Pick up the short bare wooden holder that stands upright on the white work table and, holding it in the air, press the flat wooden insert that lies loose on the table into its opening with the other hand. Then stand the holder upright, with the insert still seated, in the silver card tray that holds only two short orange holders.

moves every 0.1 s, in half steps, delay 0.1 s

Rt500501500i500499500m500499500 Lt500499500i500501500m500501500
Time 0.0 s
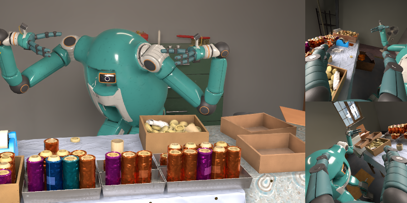C514 R395569761599508487485542411126t500425646i512574647m488574647e343627810 L519578747406508466465489593126t500575645i512426647m488426647e564643793

R504506494500500504500t500509500i500491500m500491500 L498498492502496498500t500491500i500509500m500509500
R507516488501502510500t500512500i500488500m500488500 L495496478504492496500t500488500i500512500m500512500
R515530475499506518500t500511500i500489500m500489500 L492494458506484494500t500489500i500511500m500511500
R522544463498508526500t500508499i500490499m500490499 L486490439509476489500t500491500i500511500m500511500
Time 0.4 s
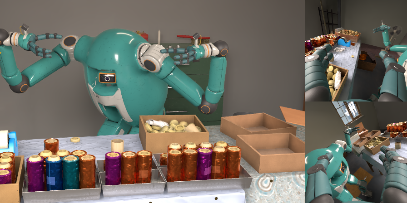C514 R396572758598513486482542411112t500435646i512564647m488564647e343626810 L518578743408510462461488591113t500566646i512436647m488436647e565642793

R527556452498508530500t500507500i500489500m500489500 L479490423513472487500t500493500i500511500m500511500
R531566446500508532500t500506500i500489500m500489500 L475492411513470487500t500494500i500511500m500511500
R533570444500508530500t500506500i500488500m500488500 L471496408511470487500t500494500i500511500m500511500
R533572444498508530500t500507500i500489500m500489500 L467502408511470487500t500494500i500510500m500510500
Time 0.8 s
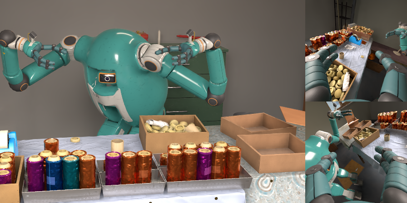C514 R402585747592534480468535412092t500443646i512552647m488552647e343623808 L514576725420523445441485580092t500557646i512448647m488448647e573631790

R533572444498508532500t500508500i500489500m500489500 L461510410511470487500t500493500i500504500m500504500
R535572444498510532500t500508500i500495500m500495500 L455518414511470487500t500492500i500504500m500504500
R535574444498510532500t500508500i500495500m500495500 L449530421513470487500t500492500
R533574446500508532500t500509500i500496500m500496500 L444544429513470487500t500495500i500508500m500508500
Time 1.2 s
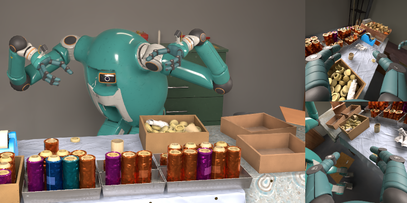C514 R409602735580554474456525414073t500452646i512541647m488541647e346622803 L505580705436536432424485563077t500549646i512455647m488455647e580614782

R531576448500508532500t500509500 L440556441511468487500t500500499i500502500m500502500
R531574450498510532500t500502500i500496500m500496500 L439564455511470487500t500498500
R526560460497508524500t500513498i500487498m500487498 L452556473509476489500t500492499i500505499m500505499
R515536477499504514500t500504499i500497499m500497499 L473534488506484494500t500498500i500498500m500498500
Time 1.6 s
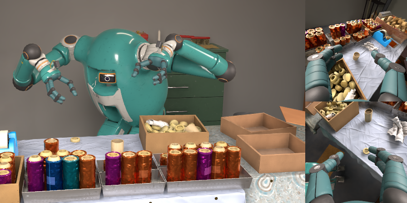C514 R416618723563571469446513417061t500459646i512537647m488537647e351620797 L493592693456549424411488544070t500546646i512458647m488458647e580597769

R509522487499502510500t500515498i500492499m500492499 L486520495502490498500i500498500m500498500e495464484
R507516490498502508500t500496501i500506501m500506501 L488516497502492498500e504436502
R507518490498502506500 L488518497504494496500e498410504
R505518490500502506500 L488520495504494496500e492404502
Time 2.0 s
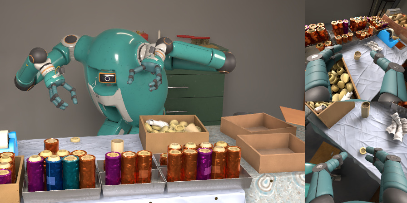C514 R418624720558575468443508418048t500468645i512532646m488532646e354619795 L490597692464551422407490536069t500544646i512458647m488458647e579587764

R506518492500502508500 L486520495504494498500e486412497
R507518490500502508500 L484520497504496498500e479440485
R509520489500502506500 L484522497504494496500e480470473
R515536481499504514500 L474542494506486494500e458476438
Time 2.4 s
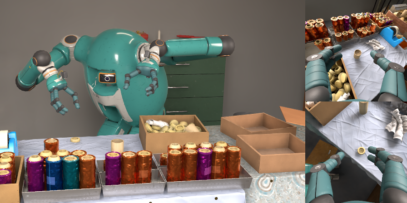C514 R419628717553578467442505419057t500462646i512536647m488536647e356619794 L487602691468554422406491532069t500544646i512457647m488457647e576569763

R518556473498508526500 L458570494509476489500
R520560473498508528500 L450590495511474489500
R517552479500506526500 L451592491509476489500
R511536487499504520500 L461584486508482492500
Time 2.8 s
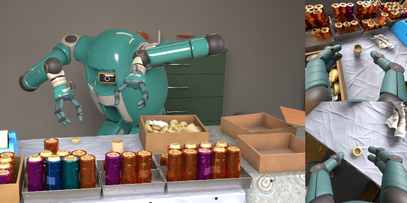C514 R423641712535587464438492422058t500462646i512536647m488536647e362618789 L477620689488562423401498514069t500544646i512457647m488457647e556565738

R506524494499504512500 L469576480506488494500e421500443
R504512498 L478562473e440496463
R500504498500500502500 L486544469500498500500e459494478
R500500500 L495532476
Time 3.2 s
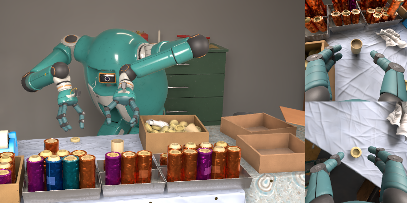C514 R424644711529588463437489423058t500462646i512536647m488536647e364619788 L472633684494564423400500508069t500544646i512457647m488457647e545565730

L497516482
L499508490
hold
hold
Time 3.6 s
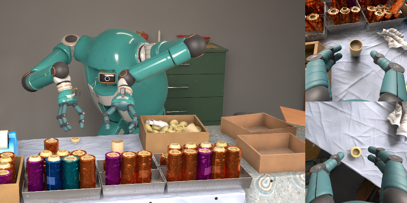C514 R424644711529588463437488423058t500462646i512536647m488536647e364618788 L471637681494564424400500508069t500544646i512457647m488457647e541565728

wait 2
L499522480t500499500i500501500m500501500
L496544460t500493500i500505500m500505500
L495556454t500497500i500503500m500503500e459504480
L498558462t500496500i500505500m500505500e459496482
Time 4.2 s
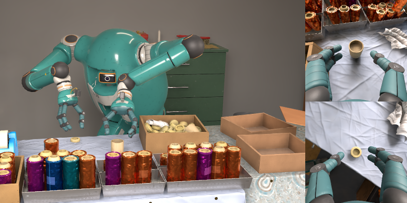C514 R424644711529588463437488423058t500462646i512536647m488536647e364619788 L471641677494564424400500508067t500543646i512458647m488458647e538566726

L498542474t500488498i500510499m500510499
L499528484t500498500i500502500m500502500
L500514494t500491499i500507499m500507499
Lt500505500i500497500m500497500
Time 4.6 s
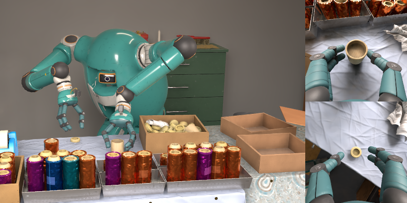C514 R424644711529588463437488423058t500462646i512536647m488536647e364619788 L471651670494564423400500508050t500533645i512466646m488466646e531566723

Lt500504500
L500500500t500497501i500503501m500503501
Lt500496500
Lt500495500i500505500m500505500
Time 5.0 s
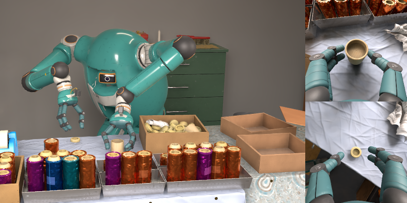C514 R424644711529588463437488423058t500462646i512536647m488536647e364619788 L470652670494564424400500508054t500536645i512465646m488465646e531566723

Lt500495500i500505500m500505500
Li500506500m500506500
Lt500501500m500501500
Lt500499500i500501500m500501500
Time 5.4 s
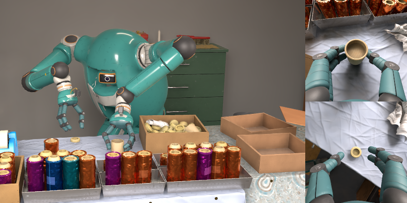C514 R424644711529588463437488423058t500462646i512536647m488536647e364619788 L470652670494564424400500508043t500530646i512471647m488470647e531566723

Lt500486496i500509497m500510497
Lt500473491i500517494m500519494
Lt500466486i500524491m500526491
Lt500468487m500525492
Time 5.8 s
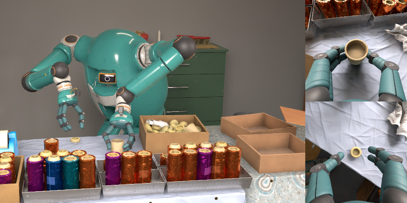C514 R424644711529588463437488423058t500462646i512536647m488536647e364619788 L470652670494564424400500508040t500529645i512473646m488472646e531566723

Li500524492m500526492
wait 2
R506516494t500503500i500498500m500498500 L500496500
R509530487t500512498i500491499m500491499 L500488502500502498500
R509538489t500504499i500497499m500497499 L496480504500506498500
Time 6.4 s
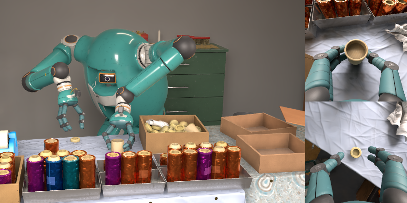C514 R425646710529588463437489423056t500463646i512536647m488536647e365620788 L471651670494564424400500508039t500528645i512473646m488472646e532566723

R506538494t500514497i500489498m500489498 L494474508500512500500
R502530498t500497501i500502501m500502501 L491472515500522500500
R502518498t500502501i500497501m500497501 L489472519500530500500
R502508500t500502501i500497501m500497501 L487476523500534500500
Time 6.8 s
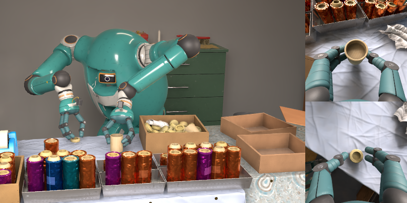C514 R426653708529588463437489423038t500473644i512528646m488528646e367622788 L469646672487564425402501518039t500528645i512473646m488472646e537565726

R500504500t500504500 L483478525500536500500
Rt500505500i500495500m500495500 L482482527500534500500
L484484527500534500500
Rt500514496i500490497m500489497 L482486527500534500500
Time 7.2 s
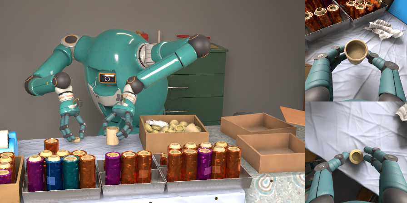C514 R426654708529588463437489423035t500474645i512526647m488526647e367623789 L465641678468565431409501542039t500528645i512473646m488472646e547565731

Rt500524491i500483494m500481494 L482490527502534500500
Rt500519493i500487496m500484495 L482492529502534500500
Rt500511496i500495499m500486496 L482492529500534500500
Rt500502500i500506503m500490498 L482492527500534500500
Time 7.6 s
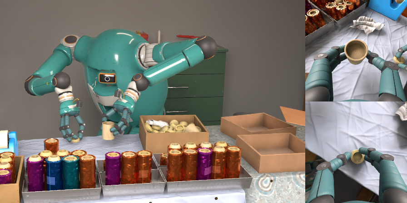C514 R426654708529588463437489423023t500480644i512512642m488528647e367623789 L461639684451565442424500564039t500528645i512473646m488472646e554567735

R500500500t500500501i500508503m500491498 L480492527500534500500
Ri500508502 L480492527500534500500
Rt500501500i500505501m500493499 L480494529500534500500
Rt500501499m500494499 L480496529500534500500
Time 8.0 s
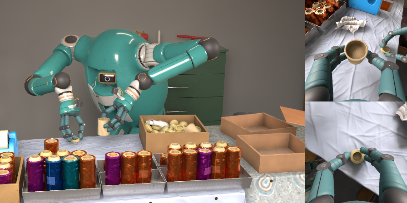C514 R426654708529588463437488423028t500477645i512518645m488527647e367623789 L456637691438565456443500582039t500528645i512473646m488472646e557568738

Ri500502501 L480498527500534500500
Rm500493498 L480498527500534500500
L480498527500534500500
Rt500504499i500499500m500493499 L481500525500534500500
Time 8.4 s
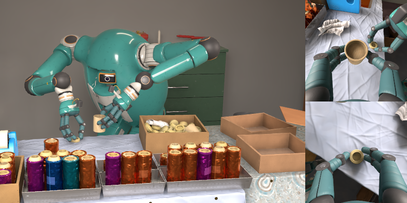C514 R426654708529588463437489423031t500476645i512521646m488526647e367623789 L451636698429565474465500594039t500528645i512473646m488472646e557568737

Rt500505499 L483502521500532498500
Rt500506499 L485502519500530500500
Rt500505499 L487502517500528500500
L493504512500520500500
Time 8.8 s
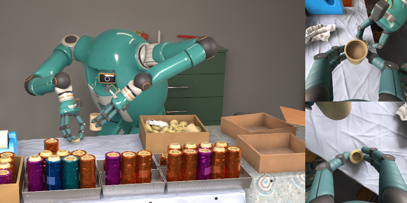C514 R426654708529588463437489423030t500476645i512520646m488526647e367623789 L447637703425565492489499599039t500528645i512473646m488472646e553567735

Rt500503499 L494504508500514500500
Ri500501500m500494499
hold
hold
